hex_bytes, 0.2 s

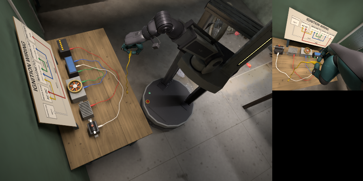R 69 700 514, -1 100 -10, -99 0 10, 0, tips 19 38 103, 19 58 105, 7 33 70, -8 29 64, -17 31 56. Base. Camera 2019, 13 91 40, 99 -14 0

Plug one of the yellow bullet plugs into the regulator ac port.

97C6E88B57F27E688DFFF7F68227EB8117D67D9800800800800800800800800800800800800
